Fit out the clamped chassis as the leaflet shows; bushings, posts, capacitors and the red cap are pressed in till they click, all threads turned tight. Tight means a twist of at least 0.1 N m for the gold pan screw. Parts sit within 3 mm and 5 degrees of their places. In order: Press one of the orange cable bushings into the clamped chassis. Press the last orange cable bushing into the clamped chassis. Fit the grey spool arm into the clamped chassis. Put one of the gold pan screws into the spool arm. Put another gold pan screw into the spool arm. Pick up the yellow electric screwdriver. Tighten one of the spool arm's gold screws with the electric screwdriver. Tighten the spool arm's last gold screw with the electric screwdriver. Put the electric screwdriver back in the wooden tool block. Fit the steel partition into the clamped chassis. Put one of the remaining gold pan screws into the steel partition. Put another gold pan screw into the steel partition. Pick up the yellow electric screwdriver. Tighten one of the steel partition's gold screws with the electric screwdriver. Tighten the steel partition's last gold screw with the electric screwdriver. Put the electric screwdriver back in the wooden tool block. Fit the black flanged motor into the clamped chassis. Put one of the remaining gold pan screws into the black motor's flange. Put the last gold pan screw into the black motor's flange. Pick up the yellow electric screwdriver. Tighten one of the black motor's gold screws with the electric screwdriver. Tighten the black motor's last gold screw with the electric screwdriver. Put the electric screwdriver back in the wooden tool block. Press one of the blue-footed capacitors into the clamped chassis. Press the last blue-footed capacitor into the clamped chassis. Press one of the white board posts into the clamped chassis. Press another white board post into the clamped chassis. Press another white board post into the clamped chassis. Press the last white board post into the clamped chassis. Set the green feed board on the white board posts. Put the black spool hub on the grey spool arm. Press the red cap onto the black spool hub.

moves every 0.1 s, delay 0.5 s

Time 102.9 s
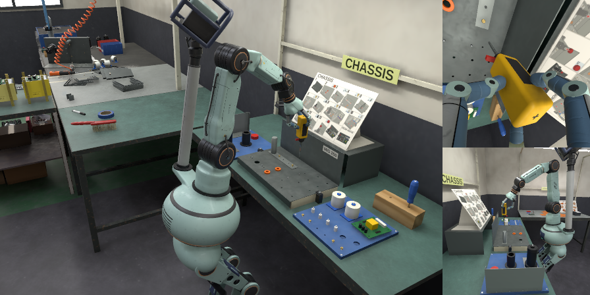C527 R596673651548586514582450527039t500476645i526515645m476515646e513580586

hold
hold
R499501499
R498504499
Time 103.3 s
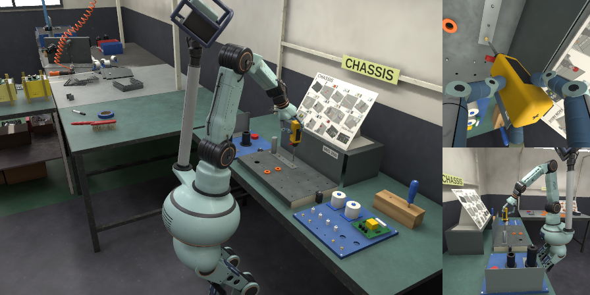C527 R594682654548586515582450526039t500476645i526515645m475515646e516580589

R497506499500500499500
R497506499
R499505500
R500503500
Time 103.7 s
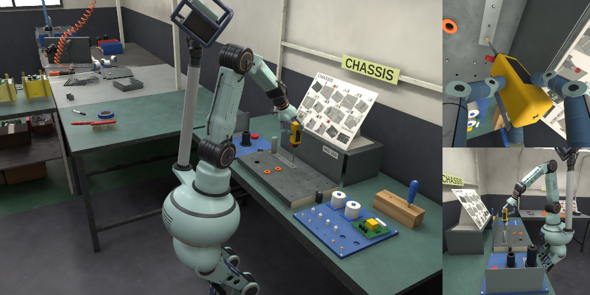C527 R593682654548587515583450526039t500476645i526515645m475515646e516580589

R500504500
R500505499t500532481i450476455m549477455
R499506499
R500507499
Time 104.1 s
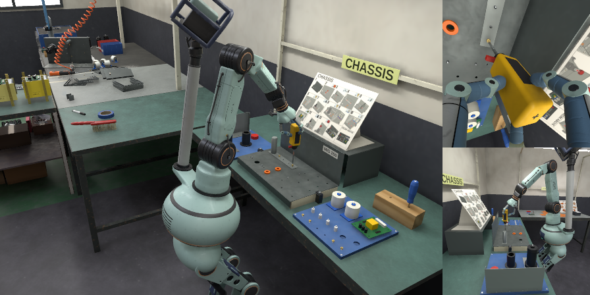C527 R593685654549586515582449526039t500476645i526515645m475515646e516581590

Rt500531482i451476458m549476456
hold
R500507500
hold
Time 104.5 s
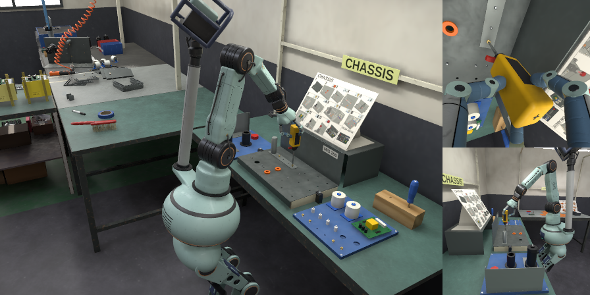C527 R593686654549586515582449526039t500477644i526516645m476516645e517581590

hold
hold
hold
Rt500529483i450476457
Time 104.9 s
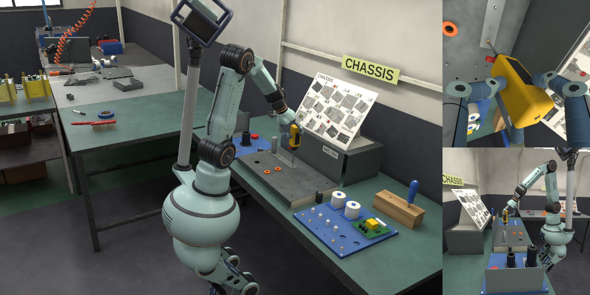C527 R593686654549586516582448526039t500477644i526516645m476516645e517581591

R500506499
hold
R500506499
hold
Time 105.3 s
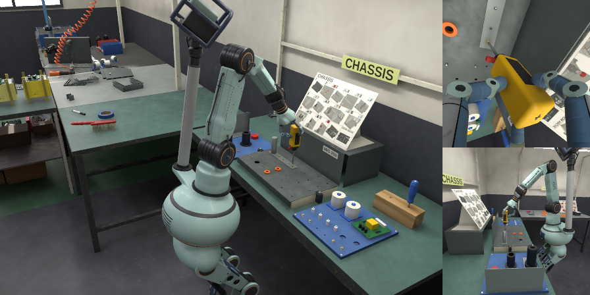C527 R592686654549586515582448526039t500478644i526516645m476517645e517581591

R501506499
hold
R500506499
Rt500529484i450477457m548476457
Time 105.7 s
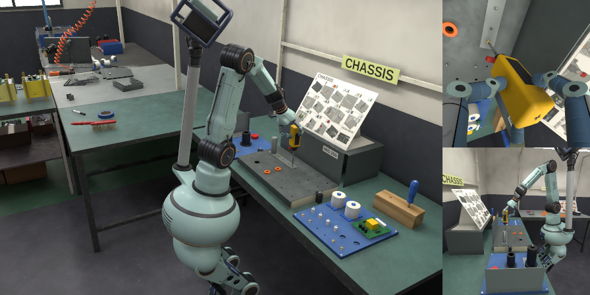C527 R592686654549586515582448526039t500478644i526516645m476516645e517581591

R500506499
hold
hold
R500506500
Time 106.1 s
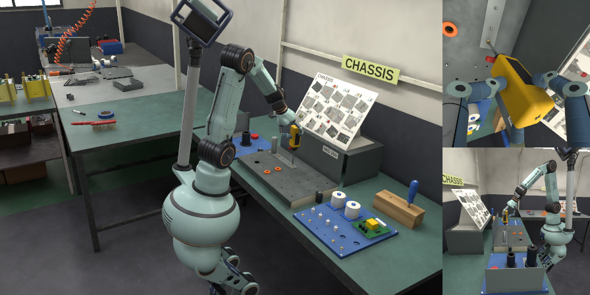C527 R593686654549586515582448526039t500478644i526516645m476516645e517581591

hold
Rt500527485
hold
R500506499
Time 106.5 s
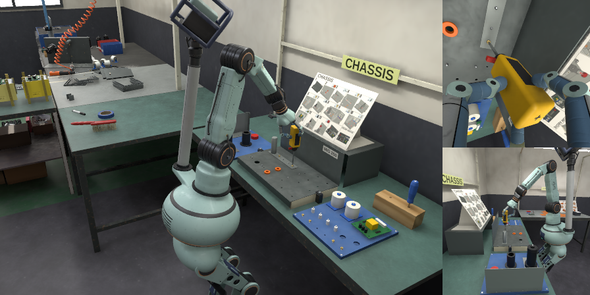C527 R592687654549586515582448526039t500478644i526517645m476517645e517581591

hold
hold
R501502500
R500499500
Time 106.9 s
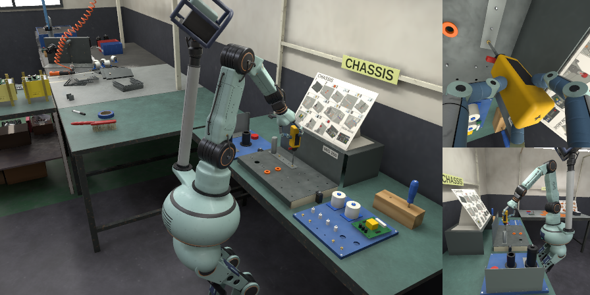C527 R592687654549586515582448526039t500478644i526517645m476517645e517581591

R500498500i450477454m549476454
Rt500528485i450476453m550476453
hold
Ri450477455m550477455
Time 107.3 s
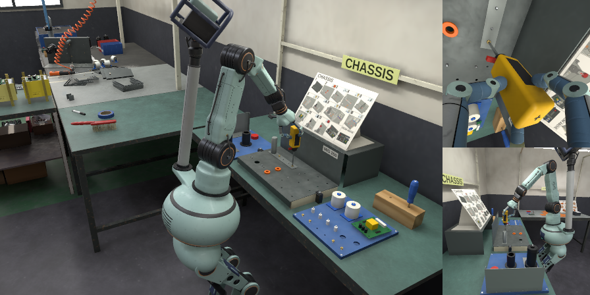C527 R592687654549586515582448526039t500478644i526517645m476516645e517581591

hold
Ri450477454m550477454
R500500500
hold
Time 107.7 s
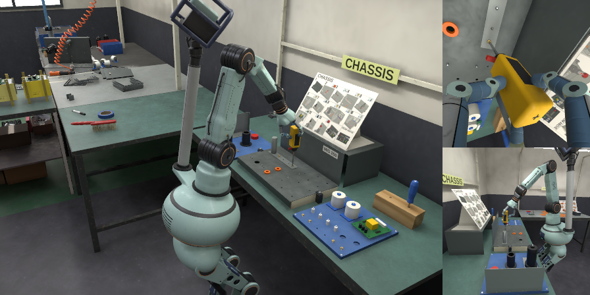C527 R592687654548586515582449526039t500476645i526516645m475515645e517581591

R500500499501500499500
hold
R500500500
R501500501500500500500
R501501501
R500504500
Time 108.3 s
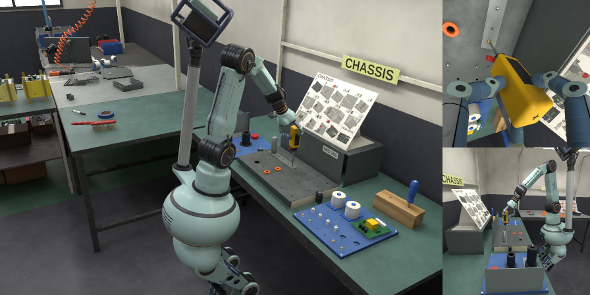C527 R592687654549586515582449526039t500476645i526516645m475515646e517581591

R500505500
R500505500t500527485i450477455m550477454
R501505500
Rt500527486i450478457m549478456
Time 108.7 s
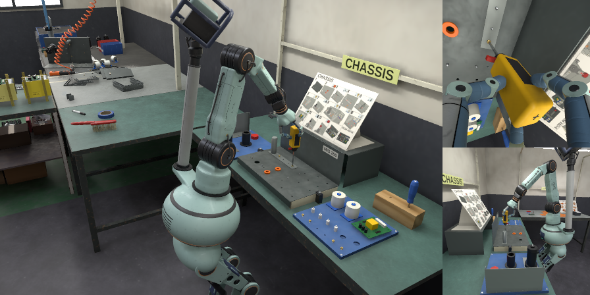C527 R593687654549586515582449526039t500477645i526516645m475515645e517581591

hold
hold
hold
hold
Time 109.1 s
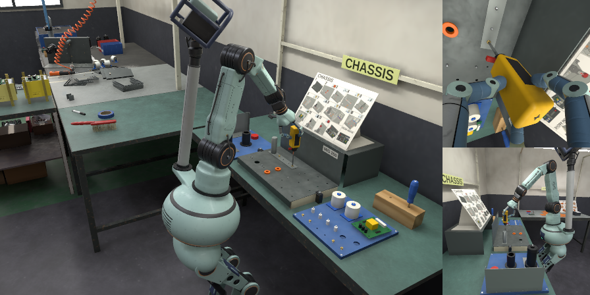C527 R592687654549586515582449526039t500477645i526516645m476516645e517581591

R501504500
Rt500526487m549477455
hold
hold
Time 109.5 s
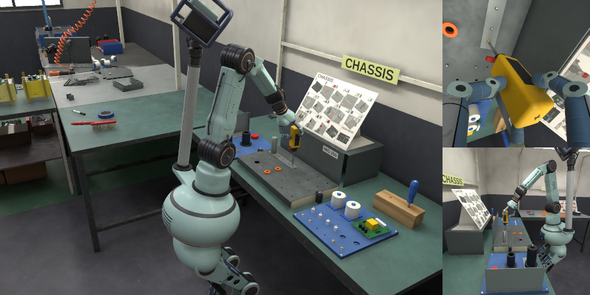C527 R592687654549586515582449526039t500477645i526516645m476516645e517581591

hold
Ri449479456m549476453
R500502500t500525487m549474451
R500500500
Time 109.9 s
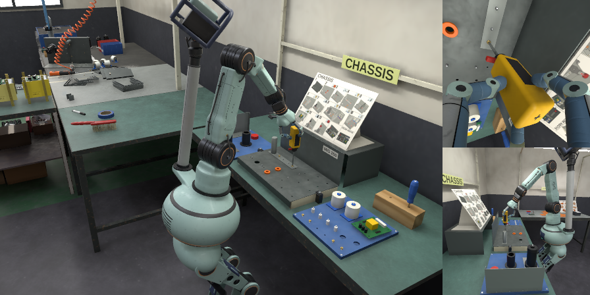C527 R592687654549586516582449526039t500477645i526516645m476517645e517581591

R500499500
Ri446482456m547472450
hold
R501499499
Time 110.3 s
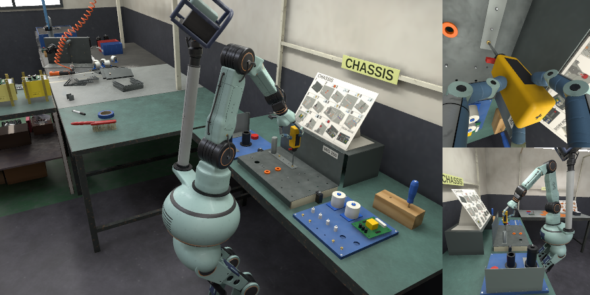C527 R592687654548586517582449527040t500478645i529514645m479519645e517581591

hold
Rt501525487i446483456m546471451
R501499499499498499500
R501499498499491499500
R501497497500489499500
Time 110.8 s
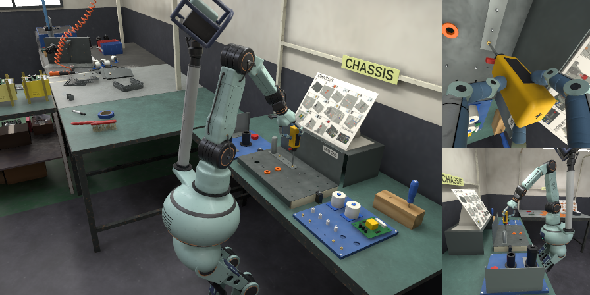C527 R592687654548586517582449527040t500477645i529514645m479519645e517581591

R501492498t501526486i446481455m547473452
R500485501t501527486i447479451m548476453
R499479502t501527486i448479453m548478456
R496477508500502500500t501527486i450479455
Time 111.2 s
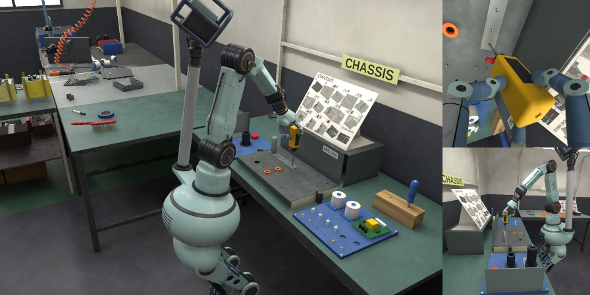C527 R592687654547586519580449533039t500477645i528515645m477517645e517581590

R490478519500504500500
R485481530501507500500t501527486i451477454m552481455
R481487538501508501500
R479495541501508501500
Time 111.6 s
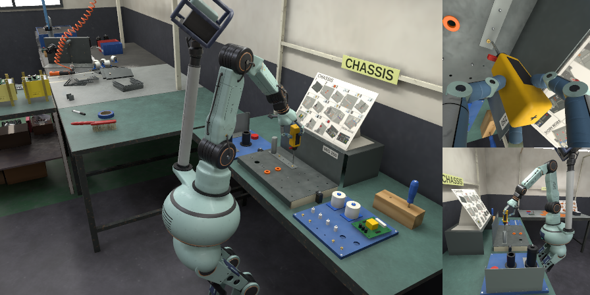C527 R593682654546586522578449536039t500476646i524516644m473512645e514580587

R480503538501507500500i452476456m552482455
R485510530501505500500
R491515518
R496516507501501500500m553483455
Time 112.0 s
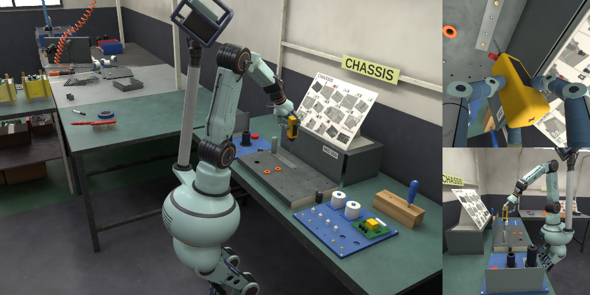C527 R586674665547586518581449529039t500476646i522517644m472511645e515580589

R498513502
R499508500
R500504499i453476457
R500501499
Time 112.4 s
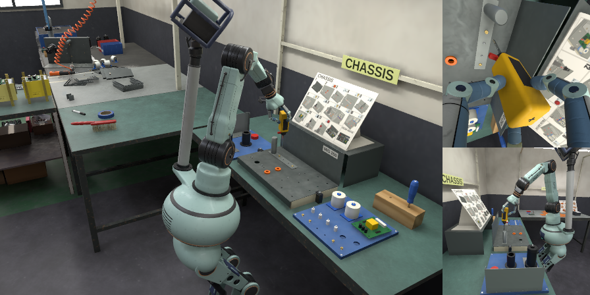C527 R580677678548586515583449522039t500476646i523517644m472512645e518583599

hold
hold
R499499501498500500500
R499500502497500501500
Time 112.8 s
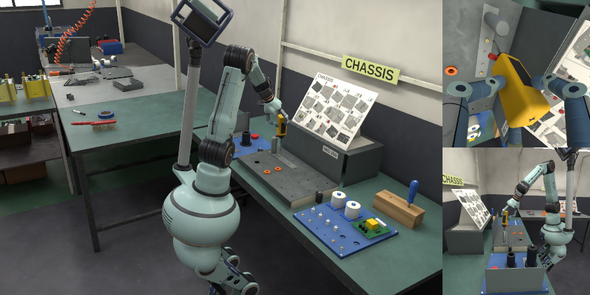C527 R579682679549586515583449521039t500476646i523517644m473512646e519584601

R500501502496500502500
R500501502495499501500
R499502502496500501500
R499503502497500501500
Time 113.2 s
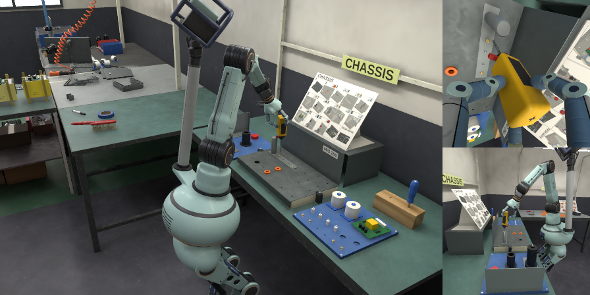C527 R579682679549586514583449522039t500476646i523516644m473512646e519584602

R500503501t500528485i453475457m553483455
R500504500
R500505499
R500506499i453477459m552482454
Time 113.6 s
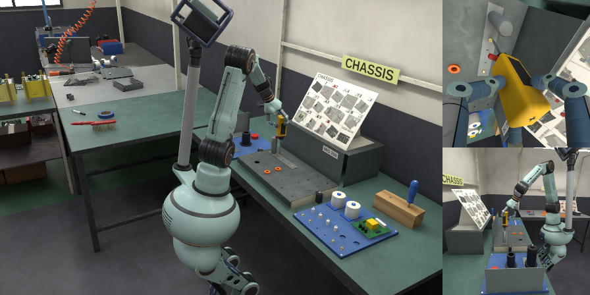C527 R579683680547588509584452525039t500476646i523516644m473512646e521585605

R500506499
R500507499
hold
R500507499
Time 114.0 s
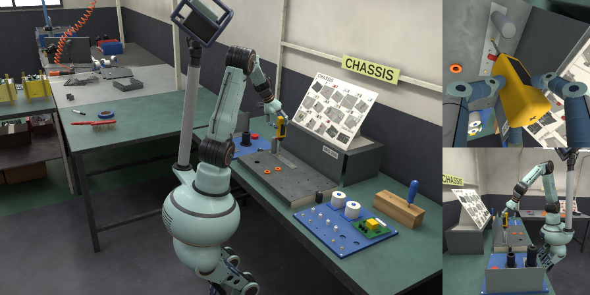C527 R579685680546588508585453526039t500476646i524516644m474514645e521586606

hold
hold
hold
hold
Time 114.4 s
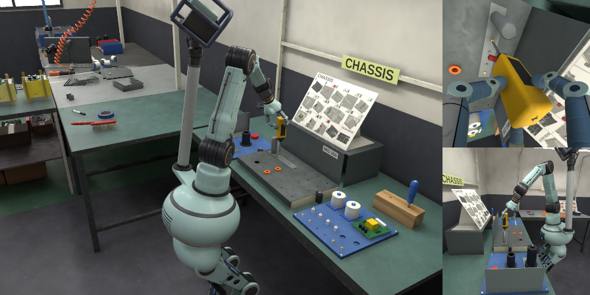C527 R579686680547588509584453526039t500477645i526516644m475516645e521586606

hold
R500506499
hold
hold
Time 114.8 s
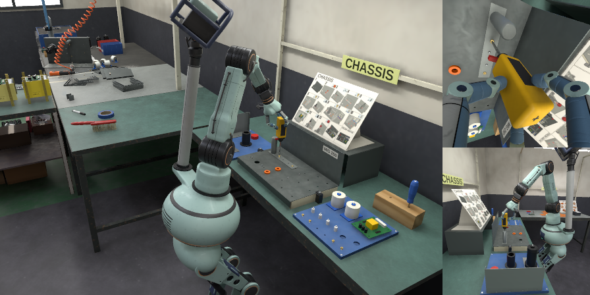C527 R579686680547588509584453526039t500478645i526516644m475516645e521586606

hold
R501506499
hold
R500506499t500525486i451477459m550479455
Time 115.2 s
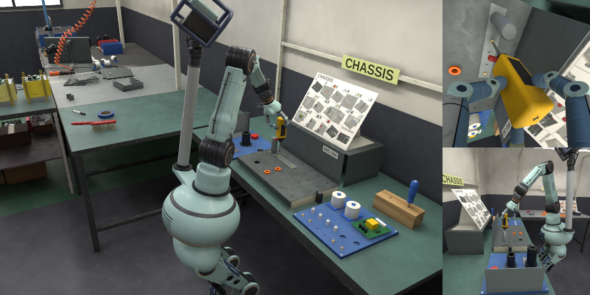C527 R579686680547588509584453525039t500478645i526516644m475516645e521586606

R500506499
hold
hold
R500506499
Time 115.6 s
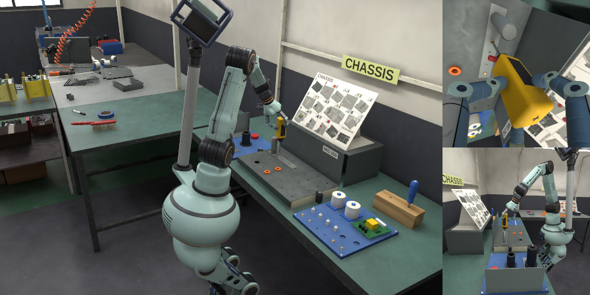C527 R579686680547588509584453525039t500478645i526516644m475516645e521586606

hold
hold
R501506499
hold
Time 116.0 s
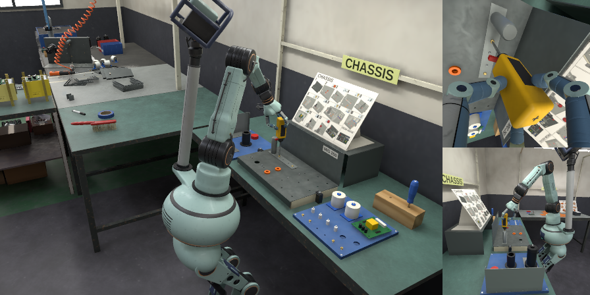C527 R579687680547588509584453526039t500478645i526516644m475516645e521586607

hold
hold
R500502499
R500499499t500525487i451478460
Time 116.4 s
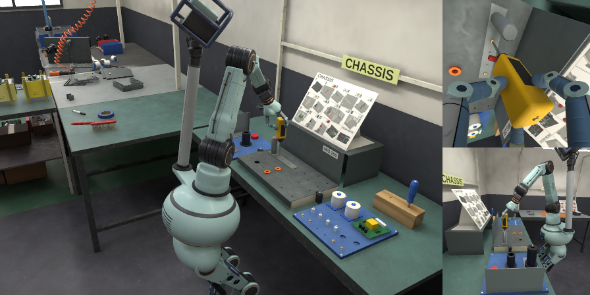C527 R579687680547588509584453526039t500478645i526516644m475516645e521586607

R500498500
Rt500525487i450478459
Ri450478457
R500499499
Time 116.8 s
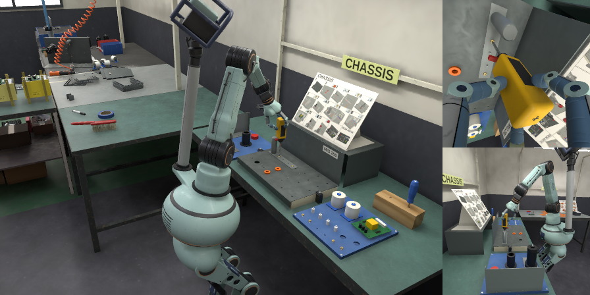C527 R579687680547588509584453526039t500477645i526516644m475516645e521586607

hold
hold
R500503499
R500506499
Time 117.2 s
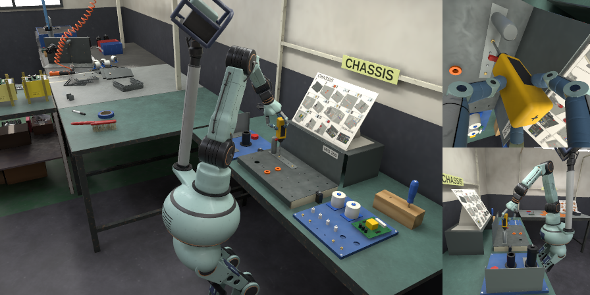C527 R579687680546588508585454526039t500477645i526516644m475515645e521586607

R499506499i450478459
hold
R500506500
hold
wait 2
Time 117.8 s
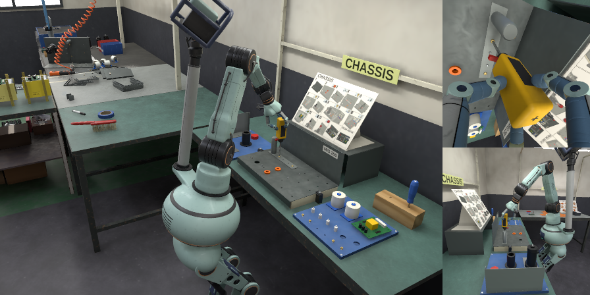C527 R579687680546588509584453525039t500477645i525517644m475516645e521586607

R501506499
hold
R500504499i451478460
R500503500
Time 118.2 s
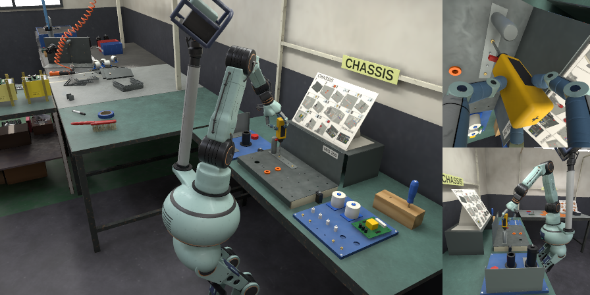C527 R579687680547588509584453526039t500478645i525517644m475516645e521586607

hold
hold
hold
hold
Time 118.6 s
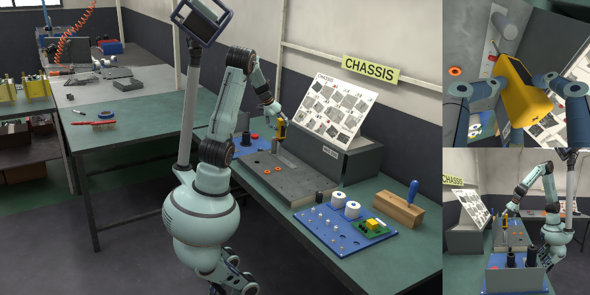C527 R579687680547588509584453526039t500477645i525517644m475516645e521586607

hold
hold
hold
hold
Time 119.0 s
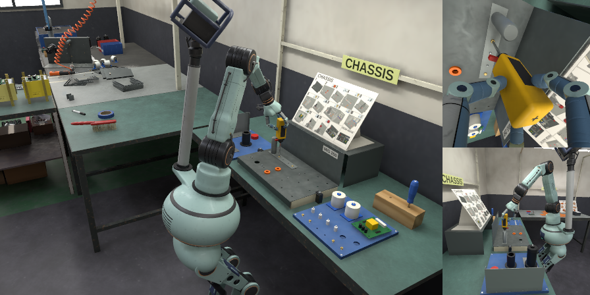C527 R579687680546588508585453526039t500477645i525517644m475516645e521586607

hold
hold
hold
Rt500524487i450480460
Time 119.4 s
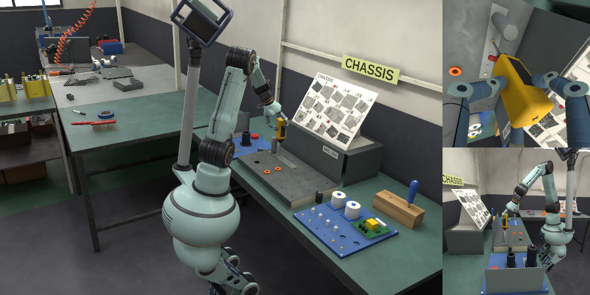C527 R579687680546588509584453526039t500477645i526516644m475516645e521586607

R500501499m550477453
R500499499m550475450
R499498498498502500500i447483459m549473446
Rm548473448
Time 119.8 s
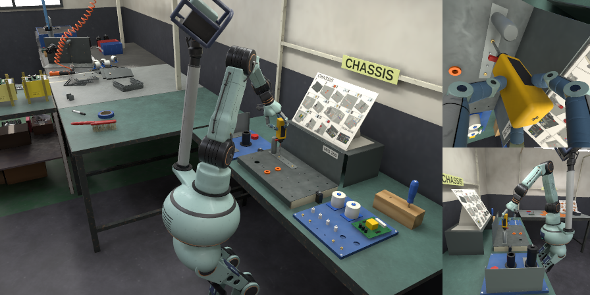C527 R579687680546588509584453526039t500477645i527516644m476517645e521586607

Ri445485459m547473449
Rm547473450
R500499498498501499500
R500499498498498499500
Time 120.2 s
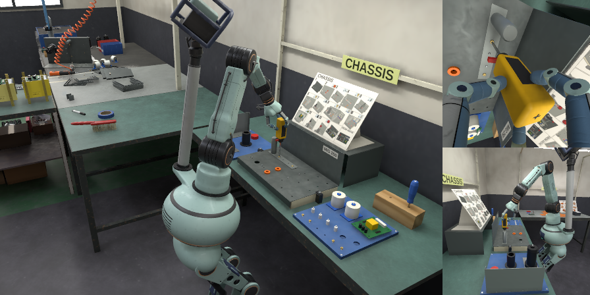C527 R579687680546588510584454527039t500477645i530512645m479519645e521586606

R500499498498494499500
R500499497498492499500
R500497497498492499500t500525486i446484458m547475452
R500493498499494500500i446482456m547476455
